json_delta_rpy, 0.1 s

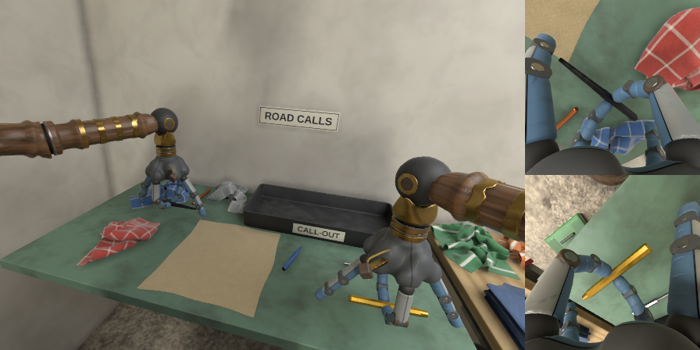R 414 -358 52, 0 0 -100, 100 6 0, 11, tips 0 -15 162, 130 0 171, 0 15 162, -130 0 171. L 642 286 51, 0 0 -100, -100 4 0, 9, tips 0 14 163, 120 0 175, 0 -15 162, -116 0 177. Base. Camera -42 -196 485, 90 22 -36, 26 -96 6

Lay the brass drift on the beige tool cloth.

{"right": {"position": {"x": 1.6, "y": 14.1, "z": 3.0}, "rotation": {"roll": 0.0, "pitch": 0.1, "yaw": -0.5}, "grip": 0.00}, "left": {"grip": 0.00}}
